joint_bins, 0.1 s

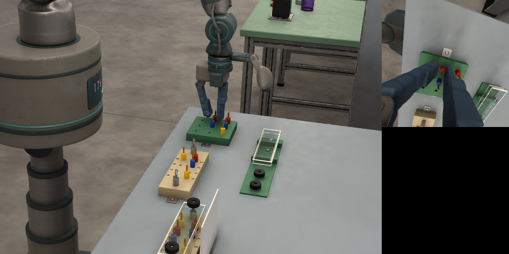R joints 6 47 115 0 18 93, 513 -48 43, 1 0 -100, 99 -15 1, 16. Torso joints 313. Camera 601 -1638 752, -9 90 -43, 99 11 3

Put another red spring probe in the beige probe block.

128 129 128 128 128 128 44 128
